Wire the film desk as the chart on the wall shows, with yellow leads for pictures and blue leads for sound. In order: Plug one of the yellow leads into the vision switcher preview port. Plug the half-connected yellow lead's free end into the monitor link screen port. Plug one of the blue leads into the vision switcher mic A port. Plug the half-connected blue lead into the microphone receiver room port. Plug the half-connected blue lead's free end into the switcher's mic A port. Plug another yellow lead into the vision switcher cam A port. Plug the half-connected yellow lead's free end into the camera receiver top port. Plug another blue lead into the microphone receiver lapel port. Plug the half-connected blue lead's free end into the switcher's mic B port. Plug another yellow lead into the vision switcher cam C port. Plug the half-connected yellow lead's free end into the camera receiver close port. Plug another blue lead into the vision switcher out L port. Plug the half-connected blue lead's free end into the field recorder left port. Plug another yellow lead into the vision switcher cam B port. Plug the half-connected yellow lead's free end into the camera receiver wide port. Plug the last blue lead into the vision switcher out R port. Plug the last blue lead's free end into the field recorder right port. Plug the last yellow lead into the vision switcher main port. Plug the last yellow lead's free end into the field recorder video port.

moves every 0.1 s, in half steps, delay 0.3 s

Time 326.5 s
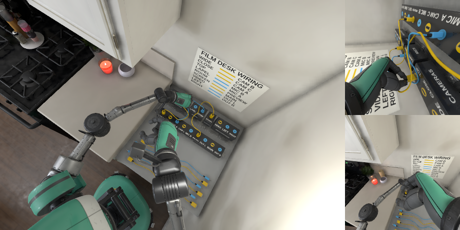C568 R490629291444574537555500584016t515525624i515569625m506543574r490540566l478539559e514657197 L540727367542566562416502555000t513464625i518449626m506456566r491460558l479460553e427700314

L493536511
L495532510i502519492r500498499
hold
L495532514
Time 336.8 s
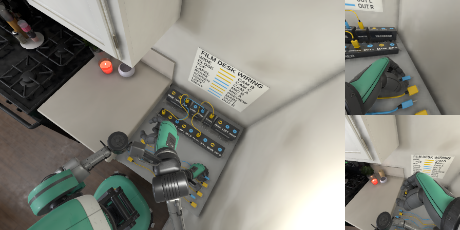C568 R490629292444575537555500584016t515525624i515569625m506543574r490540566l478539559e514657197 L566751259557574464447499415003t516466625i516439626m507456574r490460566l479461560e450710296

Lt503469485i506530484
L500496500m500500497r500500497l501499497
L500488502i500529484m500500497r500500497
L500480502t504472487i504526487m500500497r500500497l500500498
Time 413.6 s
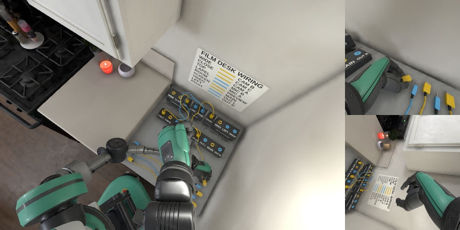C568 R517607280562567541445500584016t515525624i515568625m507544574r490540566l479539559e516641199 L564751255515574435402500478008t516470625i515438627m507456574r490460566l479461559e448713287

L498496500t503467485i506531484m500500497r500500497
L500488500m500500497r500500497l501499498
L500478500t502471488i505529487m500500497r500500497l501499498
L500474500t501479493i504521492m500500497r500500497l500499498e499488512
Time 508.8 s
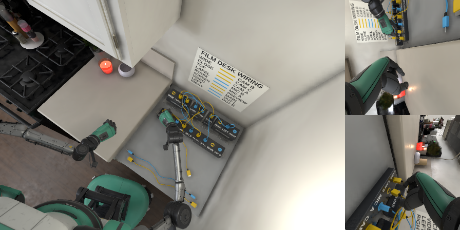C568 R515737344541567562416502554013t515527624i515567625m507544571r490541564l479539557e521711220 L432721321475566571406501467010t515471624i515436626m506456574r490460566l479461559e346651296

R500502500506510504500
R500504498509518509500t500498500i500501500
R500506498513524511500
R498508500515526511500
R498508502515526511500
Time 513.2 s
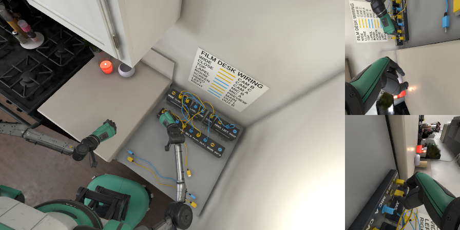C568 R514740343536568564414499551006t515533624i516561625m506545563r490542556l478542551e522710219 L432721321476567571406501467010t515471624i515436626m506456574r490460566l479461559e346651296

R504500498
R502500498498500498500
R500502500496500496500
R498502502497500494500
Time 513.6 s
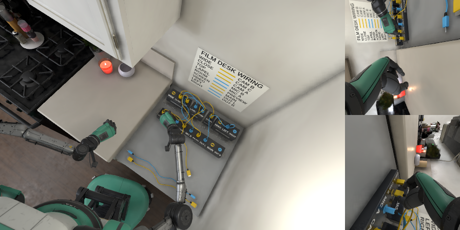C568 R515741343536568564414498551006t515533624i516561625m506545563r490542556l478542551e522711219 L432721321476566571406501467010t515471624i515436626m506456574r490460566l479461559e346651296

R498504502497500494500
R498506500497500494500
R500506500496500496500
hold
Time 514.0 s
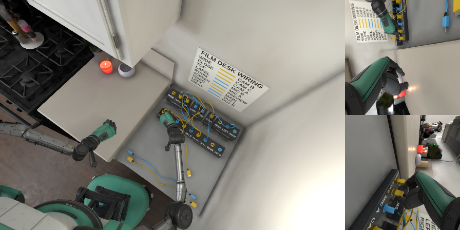C568 R515741343538568563414501551006t515533624i516561625m506545563r490542556l478542551e522710219 L432721321476566571406501467010t515471624i515436626m506456574r490460566l479461559e346651296

hold
hold
R502508500
R504510498500498500500
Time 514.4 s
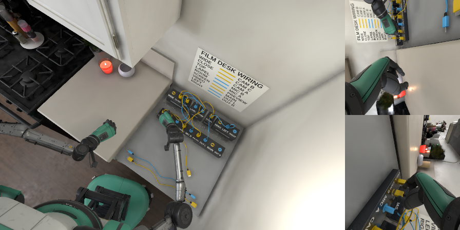C568 R515741343540568562414505551006t515533624i515561625m506545563r490542556l478542551e522710220 L432721321476566571406501467010t515471624i515436626m506456574r490460566l479461559e346651296

R504512498498494500500
R506512499498492500500
R506514499498504500500
R504516500498516500500
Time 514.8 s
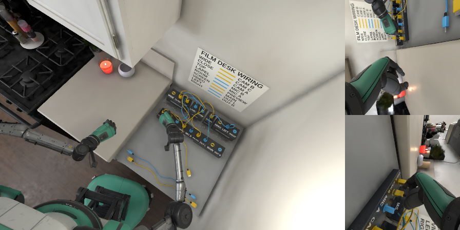C568 R515741343539568562413505550005t514533623i515561625m506545563r490542556l478542551e522710220 L432721321476566571406501467010t515471624i515436626m506456574r490460566l479461559e346651296

R504518498498510500500
R506518499498496500500t506528488r500501499
R508520497
R508520499
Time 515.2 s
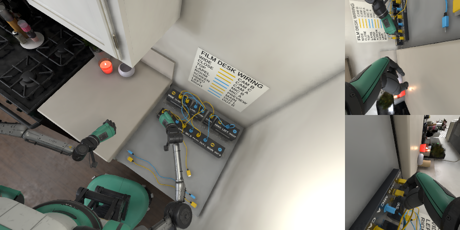C568 R515742343542568561415505553005t513533623i515562625m506545563r490542556l478542551e522710220 L432721321476566571406501467010t515471624i515436626m506456574r490460566l479461559e346651296

R508520499
hold
hold
R508520499496504500500
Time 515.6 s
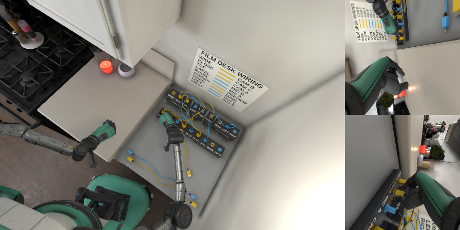C568 R515742343540567562414504550005t514533623i515562625m506545563r490543556l478542551e522710220 L432721321476566571406501467010t515471624i515436626m506456574r490460566l479461559e346651296

R508520499496510500500
R508520497498512500500
R508522497498512500500
R508522499496508500500
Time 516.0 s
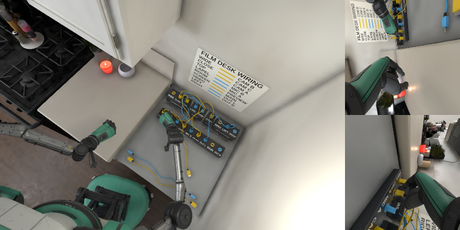C568 R515742343541567562415504552005t514534623i515562625m506545563r490543556l478542551e522710220 L432721321476566571406501467010t515471624i515436626m506456574r490460566l479461559e346651296

R508524499
hold
hold
hold
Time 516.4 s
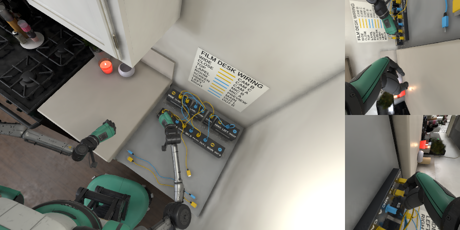C568 R515742343544567560418503557005t513534623i515562625m506545563r490543556l478542551e521711219 L432721321476566571406501467010t515471624i515436626m506456574r490460566l479461559e346651296

Rt508528488
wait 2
R506514499
R502508498t506521492i504476490
R502508500t502508498i501491498
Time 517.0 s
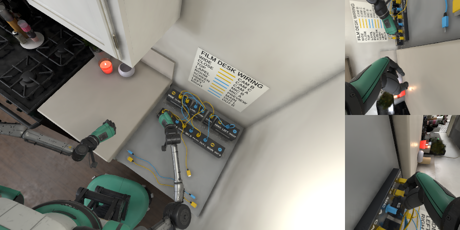C568 R515742343544567560418503557005t513534623i515562625m506545563r490543556l478542551e521712219 L432721321476566571406501467010t515471624i515436626m506456574r490460566l479461559e346651296

Rt499500500i500501500
Rt500499500i500501500
Rt500498500i500501500
R502500500t500498500i500501500
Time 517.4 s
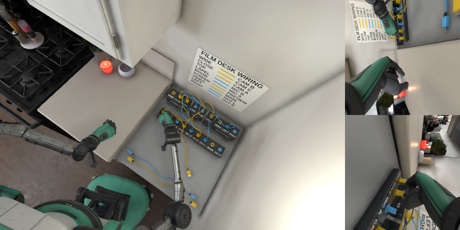C568 R515742343545567559418504557006t514533623i515562625m506545563r490543556l478542551e521711219 L432721321476566571406501467010t515471624i515436626m506456574r490460566l479461559e346651296

Rt500496500i500502500
Rt500497500i500502499
hold
Rm500500501r500500501l500500501
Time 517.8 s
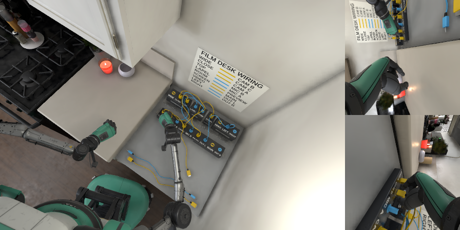C568 R515743343545568558418505557009t513531624i515565626m506545563r490543556l478542551e521712219 L432721321476566571406501467010t515471624i515436626m506456574r490460566l479461559e346651296

Rt501499500m500499505r500498504l500498504
R498492502m500498507r500499504l500499503
R498482504502498500500t501498501m500498505r500498506l500499504
R498478504504496502500t501499501m500499504l500500503
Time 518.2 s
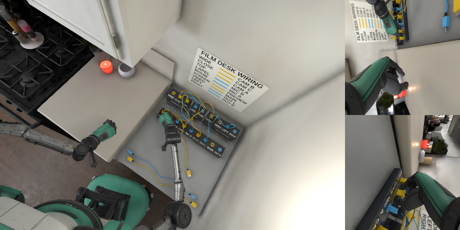C568 R515743342545568558418505558013t513528623i515567625m506545563r490543556l478542551e521711219 L432721321476566571406501467010t515471624i515436626m506456574r490460566l479461559e346651296

R500480502504494502500r500500504l500500503
R500484500502494502500m500500502r500500502
R500486500502496502500m500500502r500500503l501499503
hold
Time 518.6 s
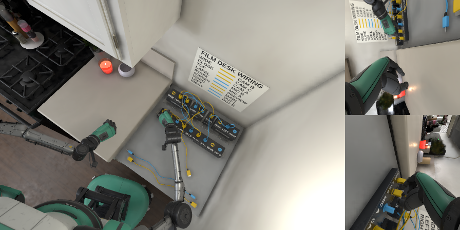C568 R515740343544567559418504557014t514526624i515568625m506542570r490540563l478540556e522711220 L432721321476566571406501467010t515471624i515436626m506456574r490460566l479461559e346651296

R500496500m500501502r500500501l501500501
Rl501500501
hold
Rm500501501l500499500
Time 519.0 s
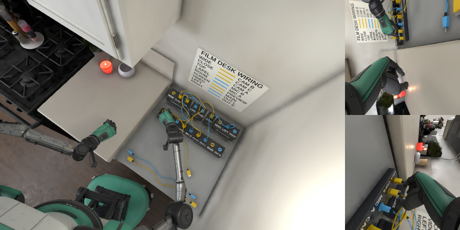C568 R515738343541567562416502554014t515526624i515568625m506542572r490540566l478540559e522710220 L432721321476566571406501467010t515471624i515436626m506456574r490460566l479461559e346651296

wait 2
R502502498
R502502498502500500500t500503500i500499500
Rt500505500i500497500
Rt500505500
Rt500505500i500496500
Rt500505500i500496500
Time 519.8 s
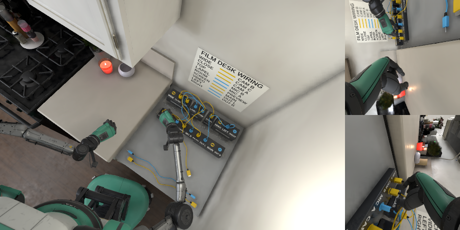C568 R515738343541567562416501554014t515527624i515568625m506543574r490540566l479539559e523710219 L432721321476566571406501467010t515471624i515436626m506456574r490460566l479461559e346651296

Rt500505500i500496500
Rt500505500i500496500
Rt500505500i500496500
Rt500505500i500496500
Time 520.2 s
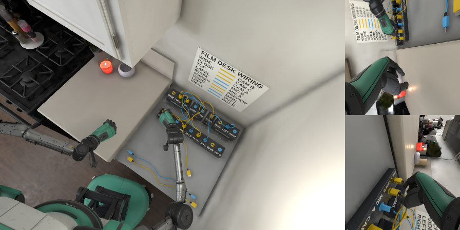C568 R515738343541567562416501554005t515534625i515564625m506543574r490540566l479539559e523710219 L432721321476566571406501467010t515471624i515436626m506456574r490460566l479461559e346651296

Rt500505500i500496500
Rt500504500
Rt501507497i501494498
Rt502513495i502488496m500500497r500500497l500501498
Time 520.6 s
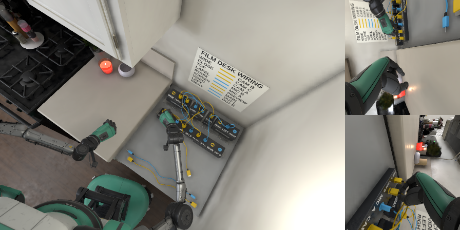C568 R515738343541567562416501554000t515539625i516559625m506543574r490540566l479539559e523710219 L432721321476566571406501467010t515471624i515436626m506456574r490460566l479461559e346651296

Rt502517493i503484494l501500497
Rt502516494m500500497r500500497l501501497
Rm500500497r500500497l501501498
Rm500500497r500500497l500500498
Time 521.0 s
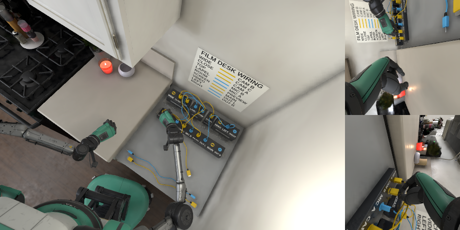C568 R515738343541567562416501554000t515541624i516558625m506544573r490540565l479539559e523710219 L432721321476566571406501467010t515471624i515436626m506456574r490460566l479461559e346651296

R500504500m500500497r500500497l500500498
R502506500
R504510498m500500497r500501497l500501498
R506516499
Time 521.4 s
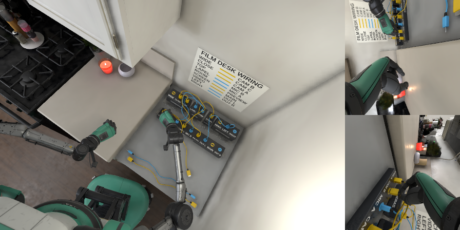C568 R515738343541567562416501554000t515542624i516558625m506544569r490540561l479540555e523710219 L432721321476566571406501467010t515471624i515436626m506456574r490460566l479461559e346651296

R506520499m500500497l500501498
R508524497m500500497r499501498
R512530495
R514532495
